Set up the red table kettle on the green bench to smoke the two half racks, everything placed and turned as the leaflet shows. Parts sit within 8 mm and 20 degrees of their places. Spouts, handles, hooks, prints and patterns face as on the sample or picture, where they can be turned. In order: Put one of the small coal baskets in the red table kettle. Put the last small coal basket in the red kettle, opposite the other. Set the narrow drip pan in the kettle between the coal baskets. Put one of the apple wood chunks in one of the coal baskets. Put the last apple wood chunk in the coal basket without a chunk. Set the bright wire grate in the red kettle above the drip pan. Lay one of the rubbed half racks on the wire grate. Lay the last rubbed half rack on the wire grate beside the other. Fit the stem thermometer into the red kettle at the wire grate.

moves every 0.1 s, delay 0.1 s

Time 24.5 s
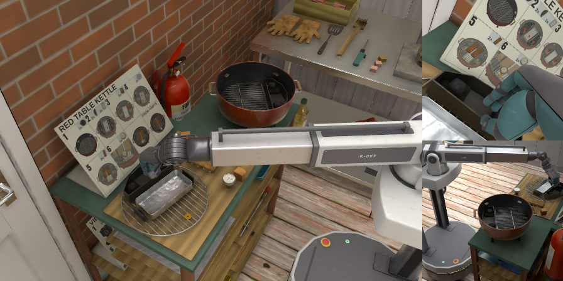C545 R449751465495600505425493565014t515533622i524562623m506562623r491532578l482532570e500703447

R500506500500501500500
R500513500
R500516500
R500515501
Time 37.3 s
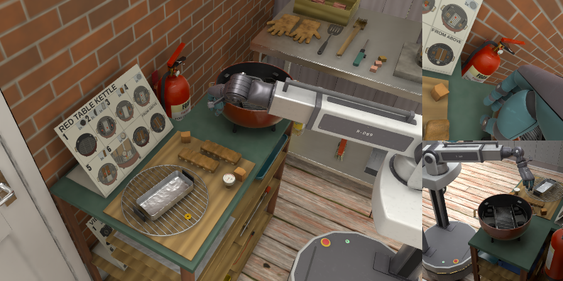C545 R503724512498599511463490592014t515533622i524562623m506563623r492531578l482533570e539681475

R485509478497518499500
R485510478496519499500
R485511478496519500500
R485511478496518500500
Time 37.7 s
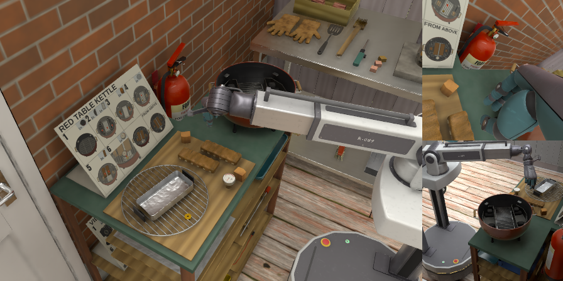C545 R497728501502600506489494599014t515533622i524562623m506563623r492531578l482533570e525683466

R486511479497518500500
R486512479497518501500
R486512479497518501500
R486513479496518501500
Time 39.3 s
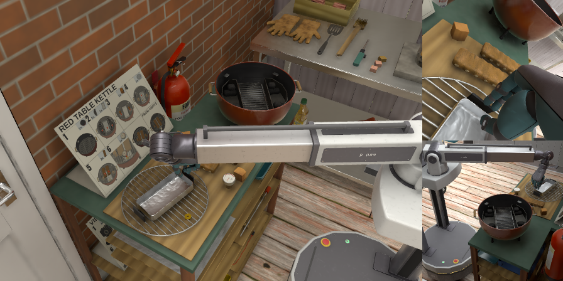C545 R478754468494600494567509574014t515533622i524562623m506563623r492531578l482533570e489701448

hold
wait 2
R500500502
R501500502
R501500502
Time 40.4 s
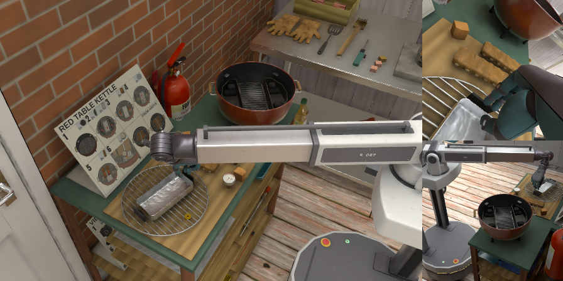C545 R478756468494600493567509574014t515533622i524562623m506563623r492531578l482533570e489704448

R499512500
R499510500
R499508500
R499505500m500501501
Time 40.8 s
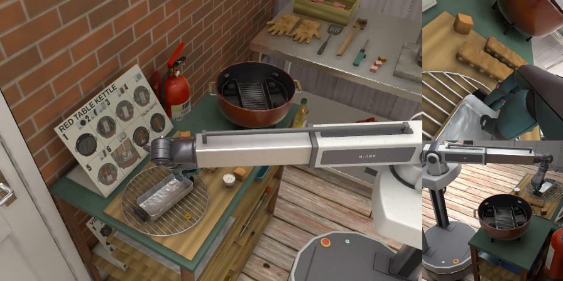C545 R477760468494600493567509574013t515533622i524562623m506561622r492531578l482533570e489707448

hold
Rm500504502
Rt500504500i500496499m500500501
Rt500505500i500495499m500497501
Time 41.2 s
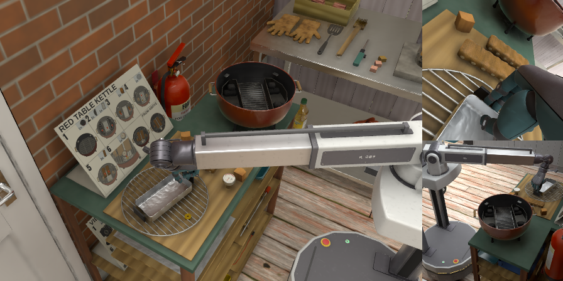C545 R477761468494600493567509574011t515534622i524561623m506559622r492531578l482533570e489708448

Rt500505500
Rt500505500i500499500m500496501
Rt500505500i500498499m500496500
Rt500505500i500495499m500495500
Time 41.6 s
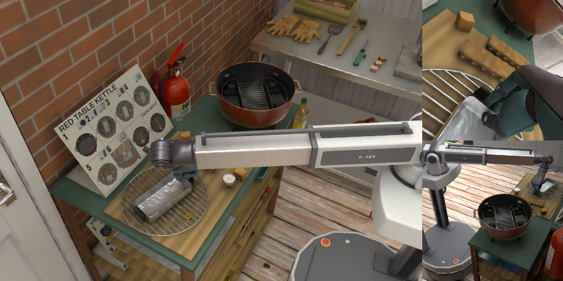C545 R477761468494600493567509574002t515540622i524557622m506555623r492531578l482533570e489708448

Rt500500499i500497499m500500499
Rt500502499i500508502m500498499
Rt500507497i499506501m500496498r500500499l501500500
Rt501510497i499503501m500494498r500499496l501499496
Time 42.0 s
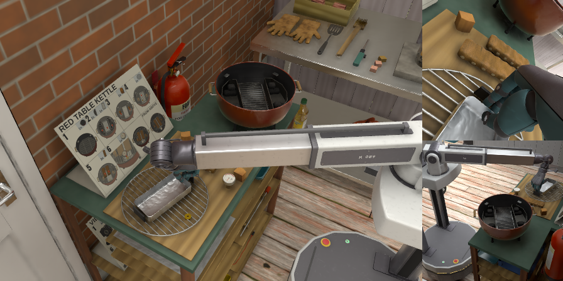C545 R477761468494600493567509574003t515540622i524561622m506555623r492531578l482533570e489708448

hold
R500496501499499501500t501509496i500498499m499494497r500499496l501499496
R501490501497498503500t499508496i499496499r500499496l501500496
R501482502495498504500m499494497r500499496
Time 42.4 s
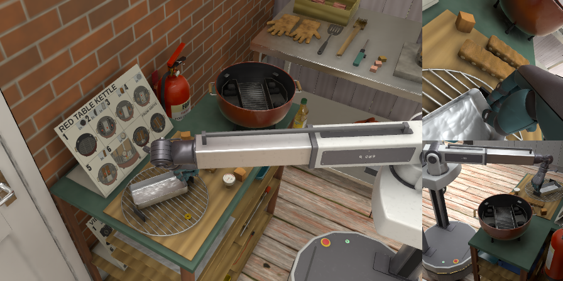C545 R477760468493599491566511575000t516542622i523561622m506553623r492530573l483531565e490706448

R501476502494497505500t499509497r500499496l501500496
R504470508494496505500m500495498r500499496l501500496
R511464517496496503500r500499496l501500496
R517462528499496502500r500499496l500500496
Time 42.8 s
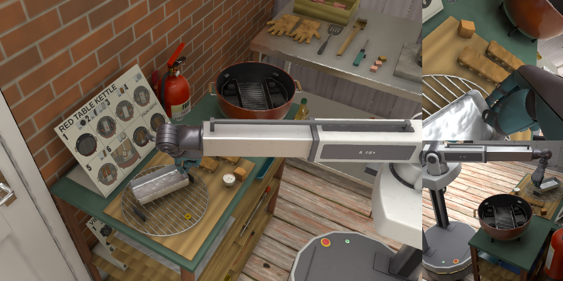C545 R479747471488598483561521577000t516542622i523560622m507553623r492528569l484531559e496693454

R522465536500494501500r500500496
R524470541500492500500
R525472543500491499500
R525474545500490499500t499509496r500501497
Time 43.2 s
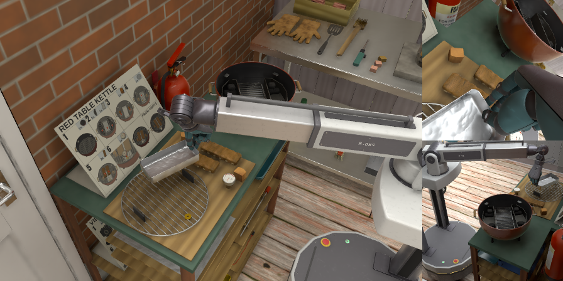C545 R488734487489598482552521583000t516542622i523560622m507553623r492528565l483531557e507681468

R525476546500490500500
R526478546501491500500
R527479547501491500500
R526480547500491500500
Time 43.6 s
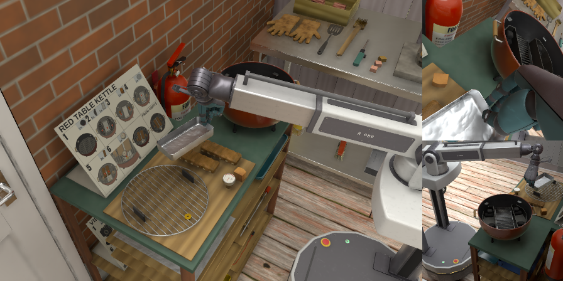C545 R499724507492598481540521589000t516542622i523560622m507553623r492529564l483531556e519673484

R527481547500490500500
R527482546501490500500
R527483547501491500500
R527485548500491500500
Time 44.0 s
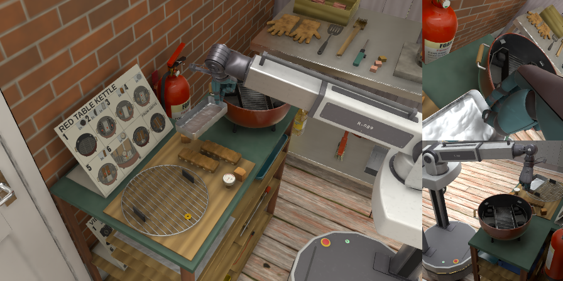C545 R510716527495598480526521594000t516542622i523560622m507553623r492529564l483531556e531667500

R528487548500490500500
R528488548501490500500
R528490548501491500500
R528492548500491500500t498509497i500497500
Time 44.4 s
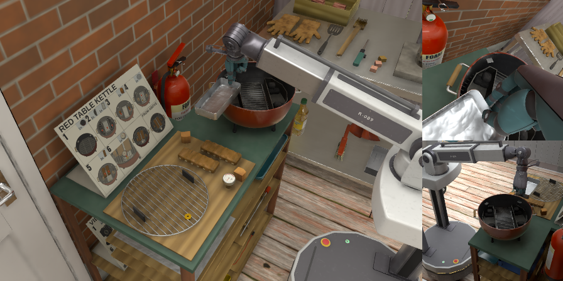C545 R522711548498598479512521597000t516542622i523560622m507553623r492529564l483531556e543662518

R529495548500490500500
R529499549501490500500
R529504548501490500500
R528512546500490500500
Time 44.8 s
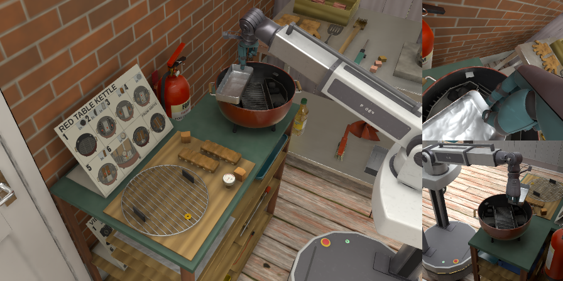C545 R534710568501598479497521598000t516542622i523560622m507554623r492529564l483531556e556662536

R526522542500491500500
R520529534501493500500
R514534523501495500500
R507531512
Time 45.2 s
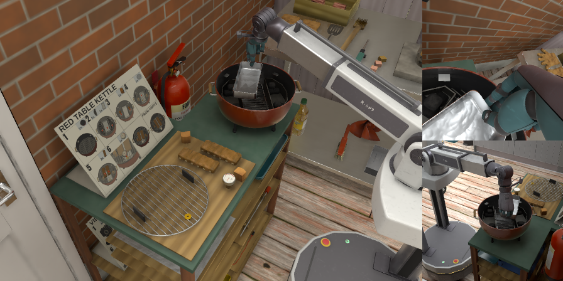C545 R543721583503598479487521597000t516542622i523560622m507554623r492529564l483531556e564671549

R503524504
R500514501
R499505500
hold
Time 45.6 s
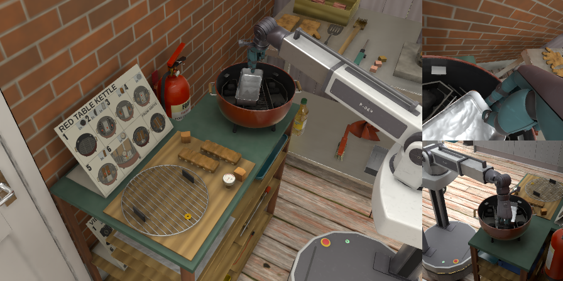C545 R543728584503598480486520597000t516542622i523560622m507554623r492529564l483531556e565677550

hold
R500500500
hold
hold
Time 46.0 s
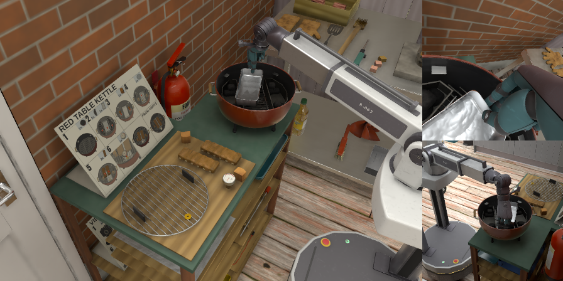C545 R544728584503598480486520597000t516542622i523560622m507554623r492529564l483531556e565677550

R499501500
R499501499
hold
hold
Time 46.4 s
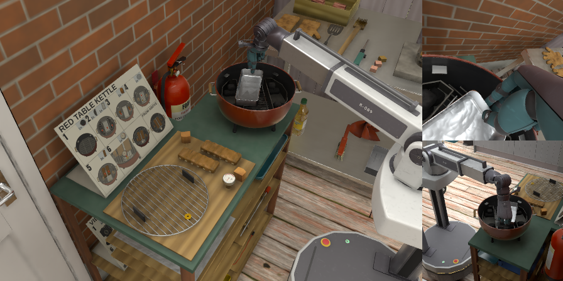C545 R543729584503598480486520597000t516542622i523560622m507554623r492529564l483531556e565678549

hold
R499501500500495501500
R499502500500491502500
R499503500499488503500
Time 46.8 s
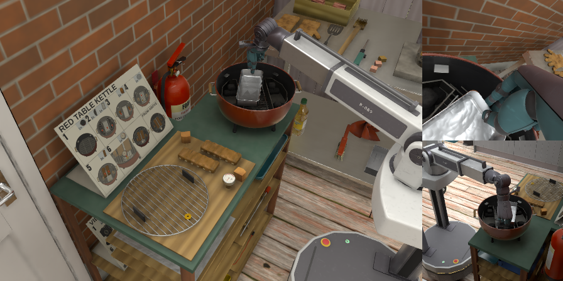C545 R543729584503598480478520595000t516542622i523560622m507554623r492529564l483531556e567678550

R499504500499487503500
R499503501499487503500
R499502500499490503500
R499501500500494502500
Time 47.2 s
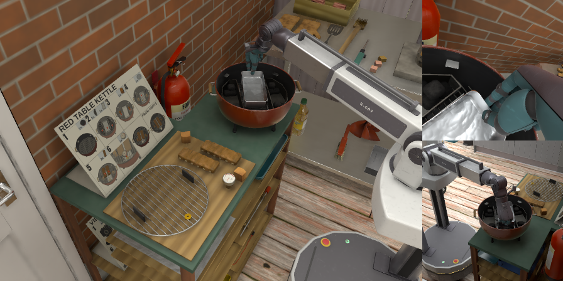C545 R543730584503598479461520590000t516542622i523560622m507554623r492529564l483531556e571679552

hold
hold
R500508500
R501515499500501500500
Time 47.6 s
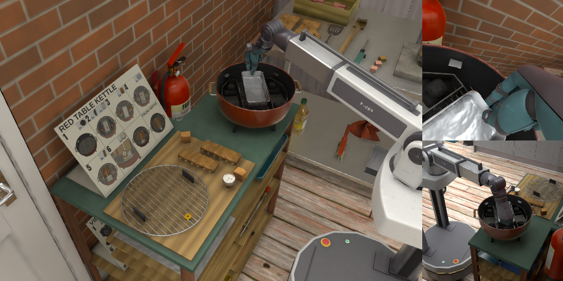C545 R543732584503598480460519590000t516542622i523560622m507554623r492529564l483531556e571680551

R501519499t497509496
R500520500
R499518500
R499514500
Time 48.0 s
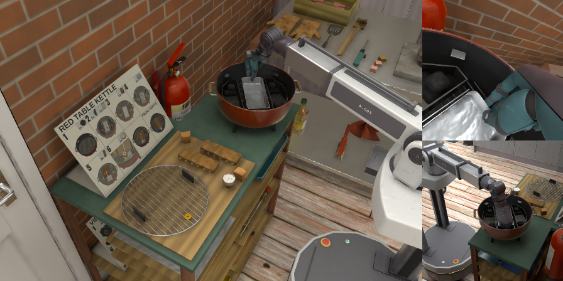C545 R543740583502598480461519590000t515542622i523560622m507554623r492529564l483531556e572687551

R500511500
R500509500
hold
R499502501
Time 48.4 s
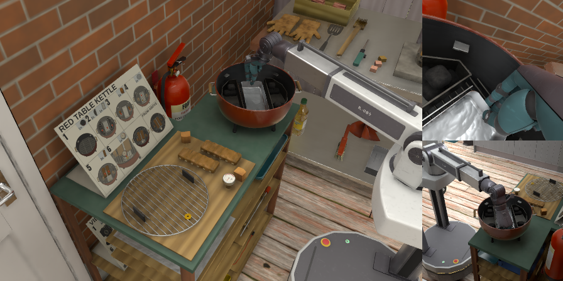C545 R543743583502598480461519590000t515542622i523560622m507554623r492529564l483531556e572690551

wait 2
Rt499507497i500499500m499496498
Rt500502499m500499499r500500499
Rt500499500i500501500m500501500r500500501
Rr499500500
Rt499499500i500501500m500501500r500500499
Ri500502500m500501500r500500499
Rt499497500i500503501m500504500r500500501
Rt500493500i500505501m500507500r500500503l500500502
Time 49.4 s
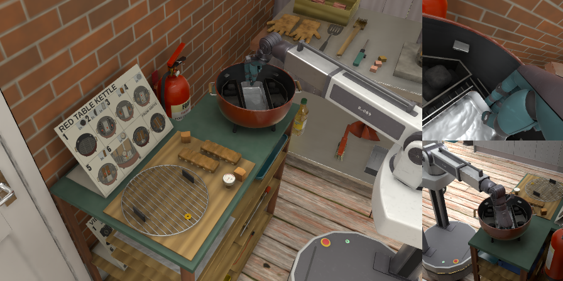C545 R543743584502598480461519590006t515539623i523562623m507556623r492529564l483531556e572691551

Rt500494499i500503500r499501507l500499506
Rm500503500r499501505l500500510
Rt500499500i501499500l500500508
Ri501498500r500501503l500501507
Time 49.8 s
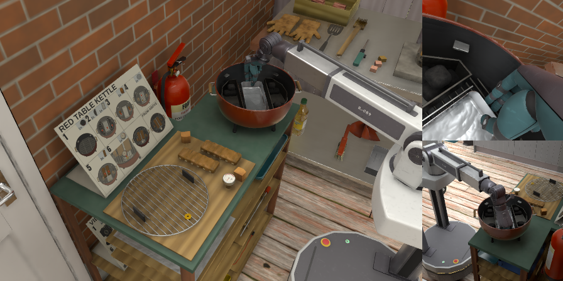C545 R543743584502598480461519590015t515533622i523565623m507562623r492530571l483531564e572691551

Ri500497500r500501503l500501506
Rr500501503l500502505
Rr500501503l500501502
R500499500i500499500l500501502
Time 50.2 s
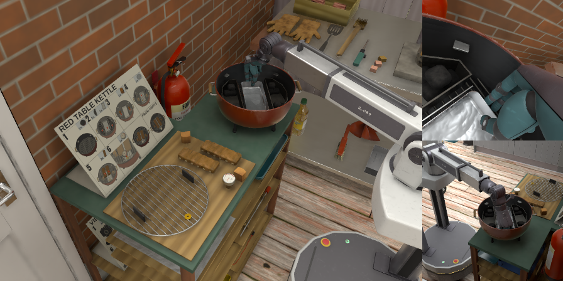C545 R543743584502598480461519590014t515533622i523562623m507562623r492531577l482532570e572691551

R500491500
R499482499t500499500i500501500m500501500
R494471496500498500500t500495500i500505501m500505500
R488463491501494500500t500492500i500509501m500508500
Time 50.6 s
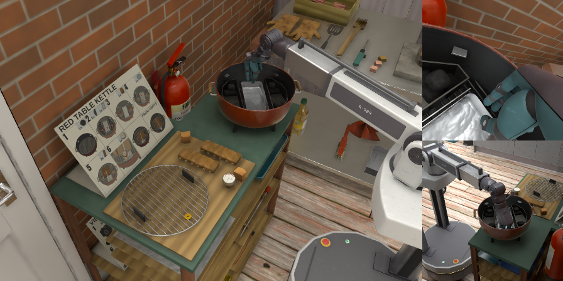C545 R542736583503598480460519590017t515532622i523563623m507564623r492532578l482532571e571685550

R478464483502489500500t500490500i500512500m500510500
R471471476502485500500t500489500i500512500m500511500
R467478472502482500500t500491500i500509500m500509500
R465483470502481501500i500505499
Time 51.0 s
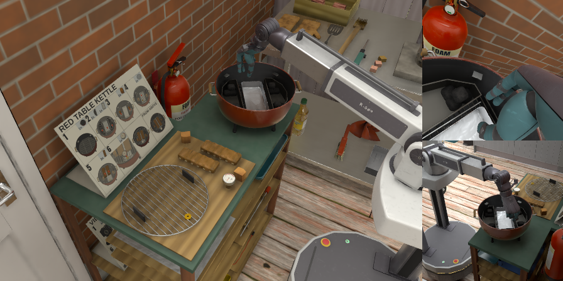C545 R532723573506599484443516580043t515519622i523578624m507577623r492532578l482532571e564674543

R463489469502482502500
R463493469502482502500i500500499
R462496469502482502500
R463498469502482502500
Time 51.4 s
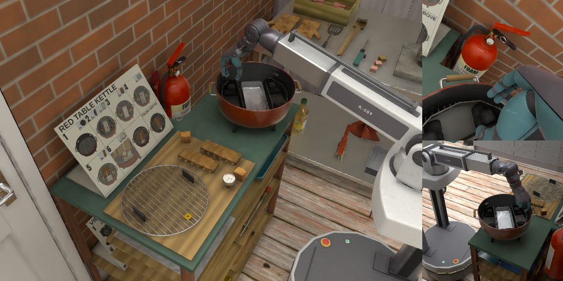C545 R517719560508599490423512562047t515517622i523579623m507579623r492532578l482532571e555671534

R463501468502482502500
R463505468502482502500
R464508469501482503500
R464511470501482503500
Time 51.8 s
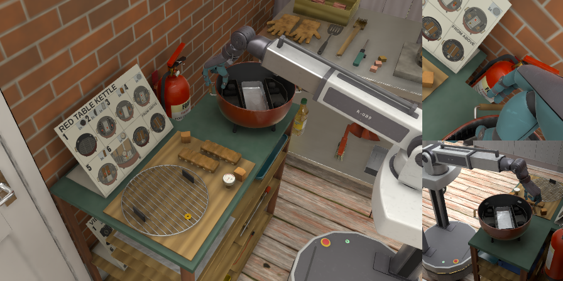C545 R501721546507600495409508540047t515517622i523579623m507579623r492532578l482532571e544673526

R464516470501482503500
R466520472501482503500
R468524473501482503500
R471529475501482503500
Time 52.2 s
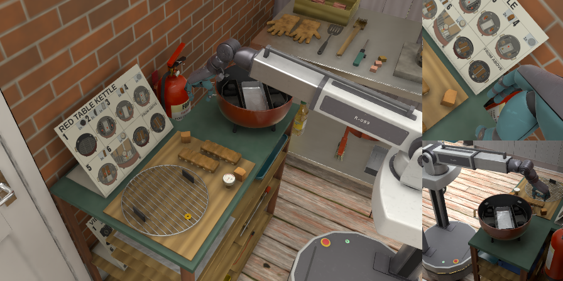C545 R487729533504600499401505514047t515517622i523579623m507579623r492532578l482532571e534681520

R475534478501482503500
R479539482500483503500
R485542487500486502500
R490542493500490502500
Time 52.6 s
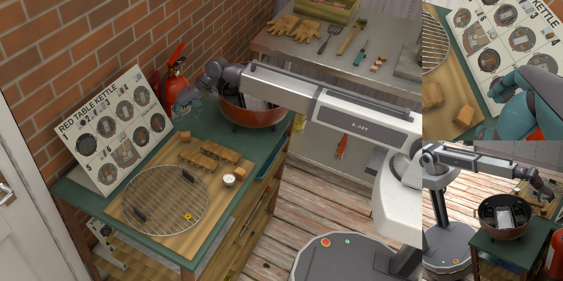C545 R478745524501600501401501490047t515517622i523579623m507579623r492532578l482532571e526695518

R495534497500494502500
R498523499
R500511500
hold
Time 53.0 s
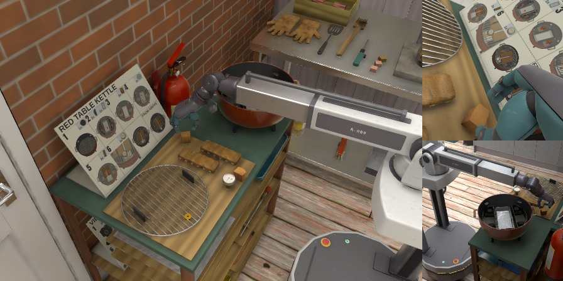C545 R476755523499600501401500485047t515517622i523579623m507579623r492532578l482532571e525704519

hold
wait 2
R500505501
R501510501
R501513501
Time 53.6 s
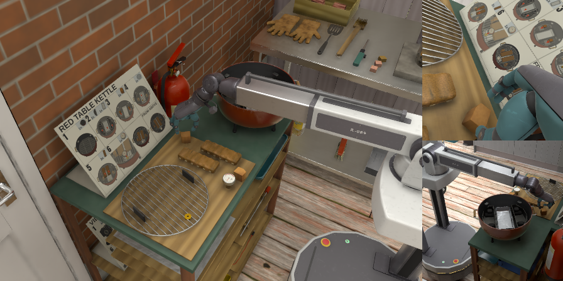C545 R476757523499600501401500485047t515517622i523579623m507579623r492532578l482532571e525706519

R500513501
R500511501
R500509500
R500505500
